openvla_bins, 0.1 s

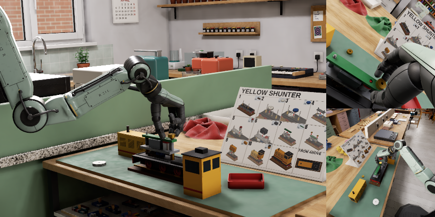R 16 79 1759, 9 98 20, 72 -20 66, 32, tips 19 32 149, 31 82 150, 8 84 151, -13 48 80. Camera 532, -4 -99 -17

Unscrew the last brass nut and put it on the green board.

132 127 133 128 128 128 66 128 128 128 128 128 128 128 128 128 128 128 128
